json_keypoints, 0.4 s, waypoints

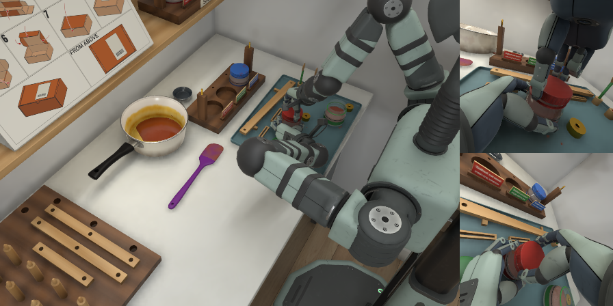R 425 -202 73, -1 -2 -100, 72 -70 1, 57, tips 12 8 105, 20 78 107, 6 78 106, -9 37 46. L 427 -203 25, 25 -88 -40, -96 -27 -1, 62, tips 13 0 105, 20 -77 108, 5 -72 105, -9 -36 46. Base. Camera 116 724 971, 32 -57 -76, -85 -52 3
{"right": {"points": [425.8, -199.4, 193.0, 397.1, -175.4, 72.7, 452.2, -229.0, 73.4], "thumb": [12.1, 8.3, 104.5], "index": [20.1, 77.5, 106.9], "middle": [5.9, 78.0, 105.9], "ring": [-9.0, 36.5, 46.4]}, "left": {"points": [396.7, -97.6, 73.3, 387.6, -214.4, 24.8, 466.3, -192.2, 25.5], "thumb": [12.6, -0.4, 104.9], "index": [19.5, -77.3, 107.5], "middle": [5.5, -72.2, 105.2], "ring": [-8.5, -36.0, 46.4]}, "base": [0.0, 0.0, 0.000]}

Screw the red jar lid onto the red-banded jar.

{"right": {"points": [432.2, -202.6, 192.0, 427.7, -173.5, 71.6, 429.9, -235.4, 72.5], "thumb": [14.9, 36.2, 99.5], "index": [19.8, 72.9, 108.2], "middle": [5.7, 57.2, 103.2], "ring": [-9.1, 36.5, 46.4]}, "left": {"points": [395.9, -98.6, 73.5, 394.3, -213.2, 24.8, 458.5, -195.0, 25.5], "thumb": [14.7, -40.9, 98.9], "index": [19.0, -65.1, 108.2], "middle": [4.9, -52.1, 100.2]}, "base": [-0.1, 0.0, 0.000]}
